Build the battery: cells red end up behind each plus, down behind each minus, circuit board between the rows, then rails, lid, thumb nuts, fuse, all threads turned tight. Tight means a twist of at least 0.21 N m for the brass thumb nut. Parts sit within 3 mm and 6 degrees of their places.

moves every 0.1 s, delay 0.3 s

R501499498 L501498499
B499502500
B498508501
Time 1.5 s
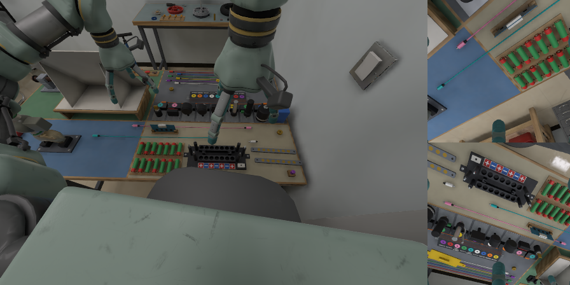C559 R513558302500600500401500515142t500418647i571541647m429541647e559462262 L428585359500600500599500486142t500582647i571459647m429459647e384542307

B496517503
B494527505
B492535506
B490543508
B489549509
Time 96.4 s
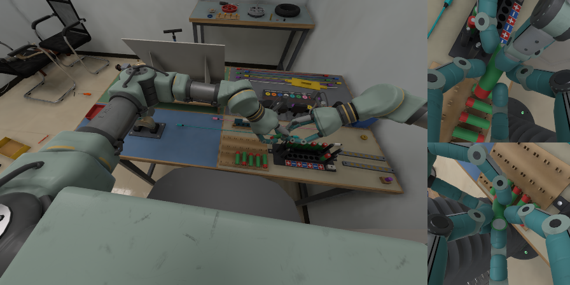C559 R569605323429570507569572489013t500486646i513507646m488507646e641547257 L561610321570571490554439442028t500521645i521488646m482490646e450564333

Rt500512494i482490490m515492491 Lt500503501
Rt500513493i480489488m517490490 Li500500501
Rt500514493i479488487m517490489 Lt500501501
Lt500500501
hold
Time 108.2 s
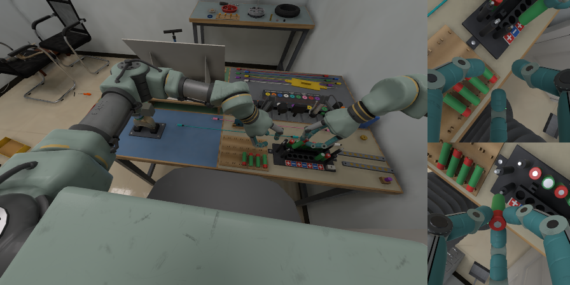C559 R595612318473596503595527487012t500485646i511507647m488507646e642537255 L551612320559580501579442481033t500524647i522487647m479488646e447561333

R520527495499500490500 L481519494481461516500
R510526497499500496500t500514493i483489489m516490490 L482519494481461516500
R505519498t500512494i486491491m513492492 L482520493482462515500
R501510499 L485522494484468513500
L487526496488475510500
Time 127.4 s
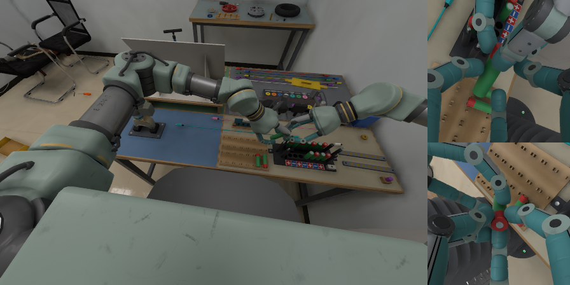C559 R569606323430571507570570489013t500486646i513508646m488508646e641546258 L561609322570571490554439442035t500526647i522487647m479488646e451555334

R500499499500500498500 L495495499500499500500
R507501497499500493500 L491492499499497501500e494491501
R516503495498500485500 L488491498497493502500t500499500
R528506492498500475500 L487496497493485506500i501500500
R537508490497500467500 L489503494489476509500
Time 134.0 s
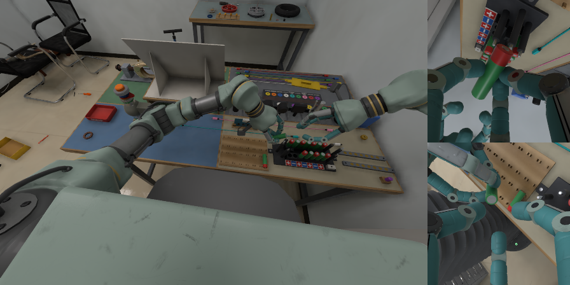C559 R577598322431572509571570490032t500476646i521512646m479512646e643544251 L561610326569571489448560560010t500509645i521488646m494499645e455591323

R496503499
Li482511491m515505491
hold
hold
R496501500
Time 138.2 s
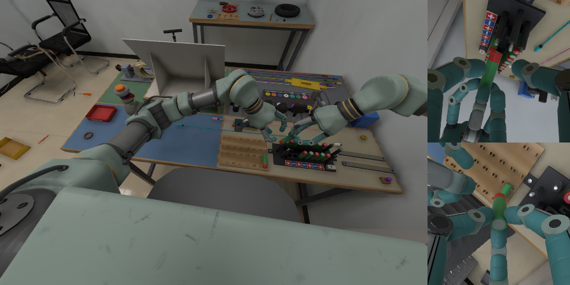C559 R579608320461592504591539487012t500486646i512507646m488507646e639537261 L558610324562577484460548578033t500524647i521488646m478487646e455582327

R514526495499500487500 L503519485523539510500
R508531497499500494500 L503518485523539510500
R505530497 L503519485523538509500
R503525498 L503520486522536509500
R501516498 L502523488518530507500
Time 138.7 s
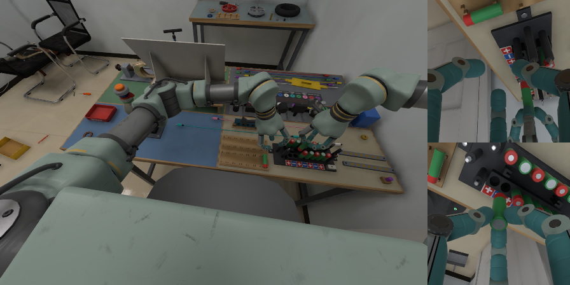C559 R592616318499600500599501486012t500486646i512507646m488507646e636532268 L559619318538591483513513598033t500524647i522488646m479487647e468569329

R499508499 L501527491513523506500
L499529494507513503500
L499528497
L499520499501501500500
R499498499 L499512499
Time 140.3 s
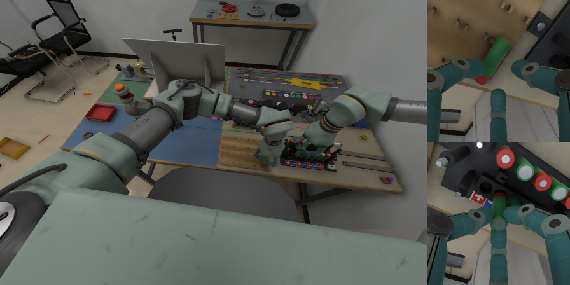C559 R593627318500600500599500486012t500486646i512507646m488507646e635537270 L560641314520598497560490579033t500524647i522488646m479487647e480570325

R499508499 L499504499t500495500i497502500m504503500
R499508499 L500501498t500495500i496502500m505503500
R499508499 L500500498t500495500m505503500
R499505499 Lt500495500i501500500m505503500
R499503499 L501500499t500500499m506503500
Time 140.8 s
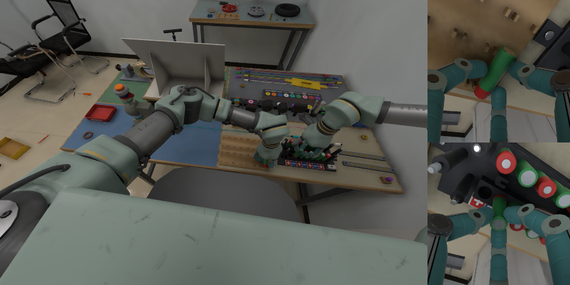C559 R593631318500600500599500486012t500486646i512507646m488507646e634540272 L560646314520598497560490579025t500519647i519489646m483490647e480573324

Lt500501500m506503500
L501500499m506503499
Lm507503499
Li499500500m507503499
Li500499500m507503499
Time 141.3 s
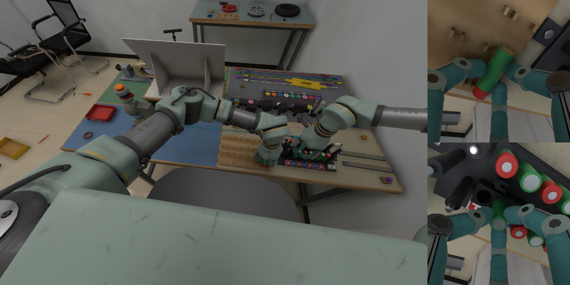C559 R593634318500600500599500486012t500486646i512507646m488507646e634541272 L561646314520598497560490579020t500517647i521488646m488494648e481573324

Lt500496498i495502498m507502496
Lt500491496i489506496m512505492
Lt500487494i483509493m517508488
Lt500489495i483509492m516507489
Rt500511494i487490491m513493492 Li483509492
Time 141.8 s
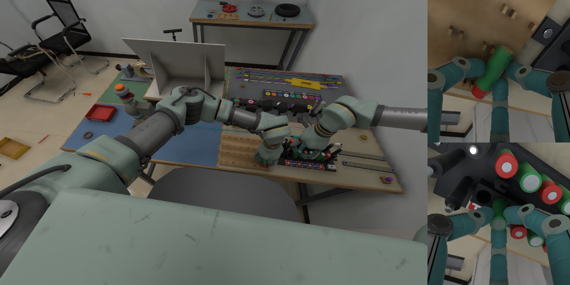C559 R593634318500600500599500486012t500486646i512507646m488507646e634541272 L561646314520598497560490579016t500516646i521488646m492498647e481573324

Rt500504499i495496498m505497498 L500497499
Rt500499500i501500500m499500500 L500494499m515505491
Rt500498500i502501500m498501500 L500489499499498499500
L500484499496494498500
R499497499 L499479500491486496500
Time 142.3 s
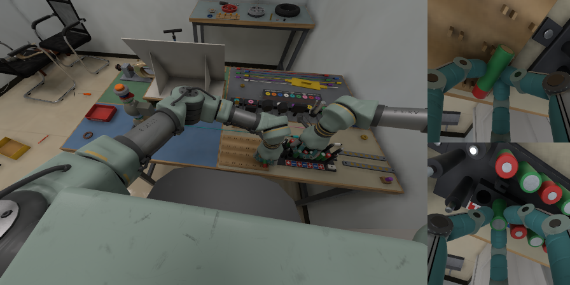C559 R593633318500600500599500486014t500485646i513507646m488507646e634541272 L561646314520598497560490579010t500511644i520489646m494500645e481573324

R499493499t500497500i503502500m497502500 L498473500487477494500
R497482499t500493500i506503500m494504500 L497469503482469492500
R494472500500500502500i506503500 L497467505479464491500
R490460501501500508500m495503500 L497467510477462491500
R487453501502500517500m497501501 L497467512477461491500
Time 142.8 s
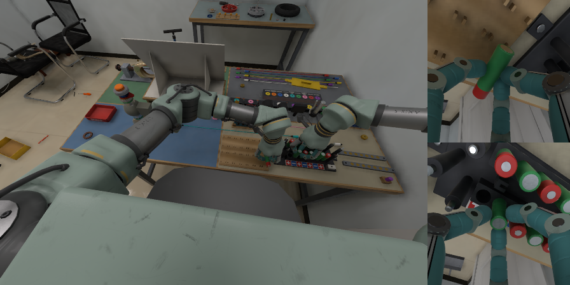C559 R593633318500600500599500486018t500483646i515509646m486508646e634540272 L561639314525596492547495588010t500511644i520489646m494500645e477572325

R485448502504500527500 L498468515477461490500
R483448502505500534500i500501500 L498469515477461490500
R482450503506500538500 L498469516478461490500
R481454504505500538500 L498470515478462491500
R480466504505500532500 L498473513481467492500
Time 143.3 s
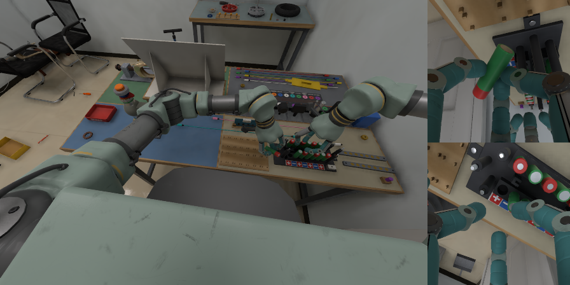C559 R588613319476597503596524486032t500476646i521512646m479512647e640537259 L562622319550584481485530594010t500511644i520489646m494500645e461582326

R479481504503500524500 L498479510484474493500e493519490
R479498503502500514500 L498486506490483495500
R481509502501500507500 L498492502495491498500
R485511500
R491508499
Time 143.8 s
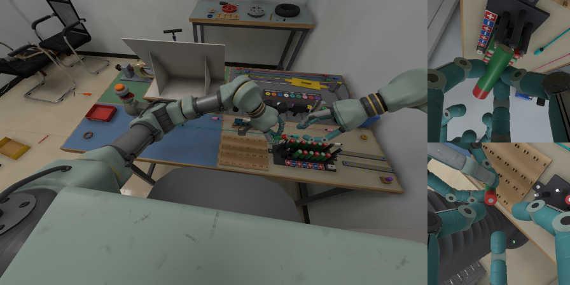C559 R578597322433573509573568490032t500476646i521512646m479512647e643543251 L562611326569572488449559562010t500511644i520489646m494500645e455591322

hold
Lm515504491
hold
hold
R496501500499500500500
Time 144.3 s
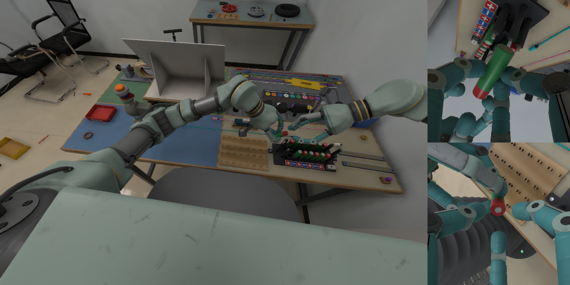C559 R573601322430571510570571490032t500476646i521512646m479512647e643545253 L562610326570571490446561558010t500511644i520489646m494500645e455592322

R493503500
R489506501499500499500 Li484510492
R487508501499500499500t500503501i497498501m504498500
R488508501498499499500t500504501m505498500
R490506501t500504500i496497500m505497500
Rt500506500i495497500m505497500
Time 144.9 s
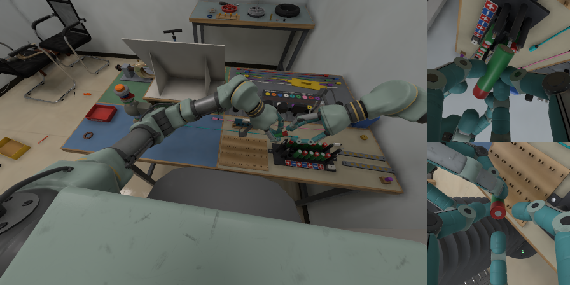C559 R571603322430571509570571490032t500476646i521512646m479512647e642545255 L562610326570571490446561558010t500511644i520489646m494500645e455591322

Rt500506500i495497500m505497500 Li483509492
Rt500505500i495497500m505497500
Rt500506500i495497500m505497500
R498499499t500501499i494497499m501500499
Rt500507497i492495496m509495495 Lt500494497i487507494m512503493
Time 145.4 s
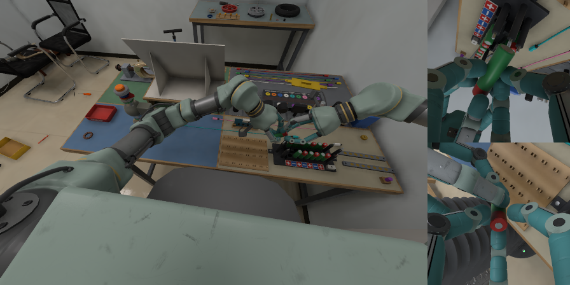C559 R568606323431572507571570489017t500484647i515509647m485508647e641546258 L562610326570571490446561558010t500511644i520489646m494500645e455591322

R498499499t500512493i485491490m516490490 Lt500498499i496502498m504501498
Rm517490490 Lt500501500i501500500m499500500
Rt500512494m516491491 Lt500502500i502499500m498499500
Lt500503500i502499500m497498500
L499499499t500504500i503498500m496497500
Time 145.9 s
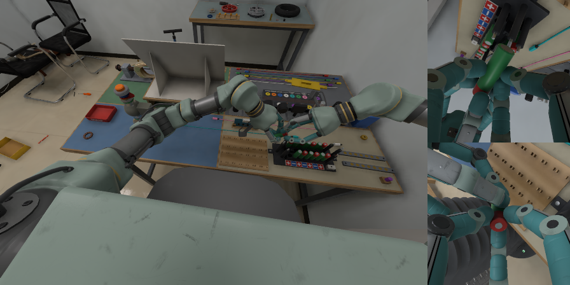C559 R568606323431572507571570489013t500485647i512507647m487508647e641546258 L562610326570571490446561558011t500511644i521489646m494500645e455591322

Lt500509501i505496500m486489501
Lt500509501i503497500
Lt500507501i500499500m490491501
Lt500504501i497501500m495494501
Li495503500m497494501
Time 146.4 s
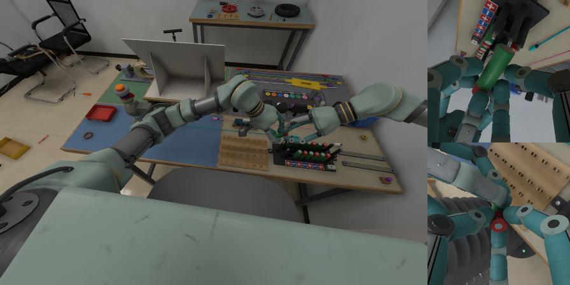C559 R568606323431572507571570489013t500486646i512507646m487508647e641546258 L562610326570571490446561558026t500519645i526486646m486495645e455591322

Lm497494502
Rt500512494m516489490 Lm497494502
Rt500514493i484490490m518488488 Lm497494502
Rt500515492i483489489m520488487 Lm498493502
Rt500516491i482488488m522487486 Lm498493502
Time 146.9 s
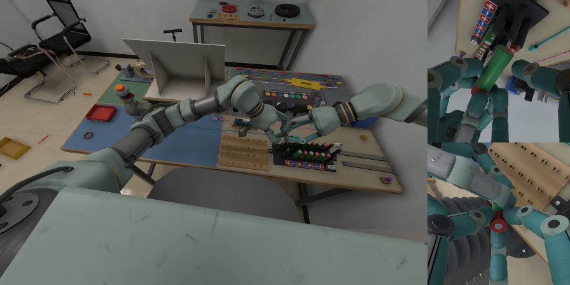C559 R568606323431572507571570489013t500486646i512507646m487508647e641546258 L561610326570571490446561558032t500524646i522487646m479490646e455592322

Lm498493502
Rt500516492 L498496499m498493502
R499499499500499498500 L495493499
R503500498501496493500 L488486500m498492501
R509500497502492486500 L481479501
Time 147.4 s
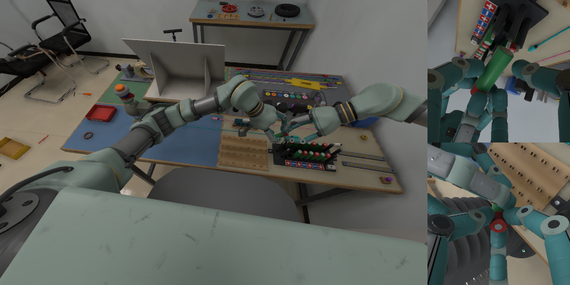C559 R568606323431572507571570489012t500486646i511507646m487507647e641546258 L561610326570571490446561558033t500524646i522487646m479489646e455591322

R516501495503488477500t500511494i488492493m515491491 L473472503m501501499
R521502493503484470500e490472519 L470470503m502505499
R525503492504482466500t500512494i486492492m516490490 L474475503
R526504493504481465500t500514493i484491491m518489489 L483483501
R525506493504483467500t500516492i482490489m520488487 L492491500
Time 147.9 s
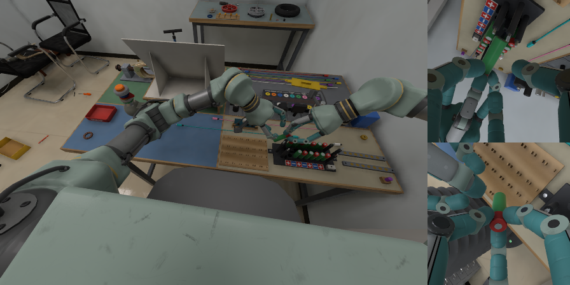C559 R573607322446584503584554499012t500486646i512507646m487507647e639540262 L554602327570571490446561558036t500524646i521488646m477483647e448587325

R521511494503485471500i481489488m521487486 Lm500501500
R514519495502490480500t499514493i484491491m518488489
R507526496501494488500t499511495i487493493m515490491 L499499499
R502531497
R500531498
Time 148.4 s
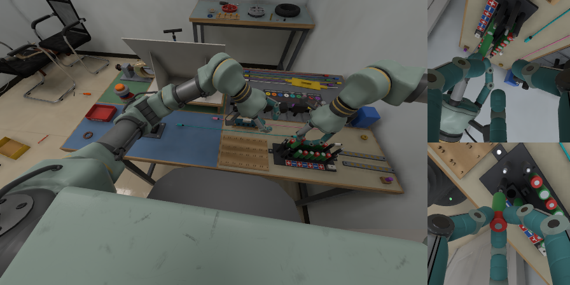C559 R586611319493600500596507526012t500486646i512507646m487507647e634529270 L549596328570571490446561558033t500524646i521488646m478487647e445584326

R499524499
R499516499
hold
R499502499
hold
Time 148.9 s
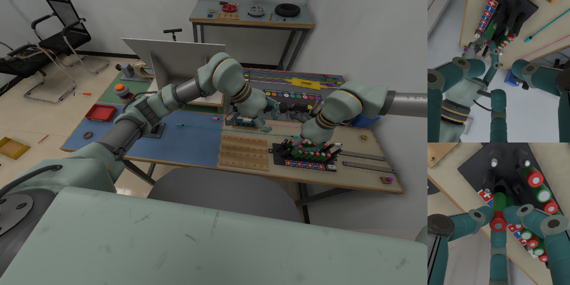C559 R587624318500600500596500529013t500486647i512507646m487507647e633535274 L549596328570571490446561558033t500524646i521488646m478487647e445584326

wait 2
R498500499
R498502499
R498504500
R499505500
R499506499e499509503
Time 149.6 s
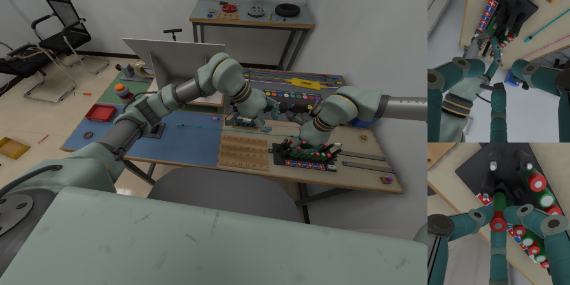C559 R587626318500600500596500529013t500486647i512507646m487507647e633536274 L549596328570571490446561558033t500524646i521488646m478487647e445584326

R499507499e500511502
R499507499e500511502
R499507500
R498507500
R498505501
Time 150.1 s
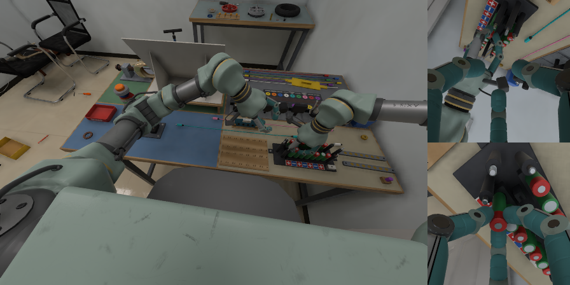C559 R587629318500600500596500529013t500486647i512507646m487507647e633539275 L549596328570571490446561558033t500524646i521488646m478487647e445584326

R498503500
Rt499513493i485491491m517488489
Rt499514492i483490489m518487487
Rt499516491i481489488m520485486
R498499501t499516492
